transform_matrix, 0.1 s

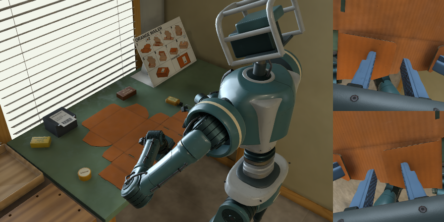R 346 -71 43, 5 46 -89, 1 -89 -46, 40. L 350 61 41, 6 -45 -89, 1 -89 45, 40. Base. Camera -379 972 1165, 50 -62 -60, -78 -63 0
right matrix: 0.999 0.013 0.051 0.346 -0.012 -0.888 0.459 -0.071 0.051 -0.459 -0.887 0.043; gripper: 0.040
left matrix: 0.998 0.007 0.056 0.350 0.032 -0.892 -0.451 0.061 0.047 0.452 -0.891 0.041; gripper: 0.040
base: 0.000 0.000 0.000

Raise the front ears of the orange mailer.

right matrix: 0.999 0.013 0.051 0.346 -0.013 -0.880 0.475 -0.067 0.052 -0.475 -0.879 0.029
left matrix: 0.998 0.008 0.055 0.349 0.032 -0.886 -0.462 0.058 0.045 0.463 -0.885 0.027
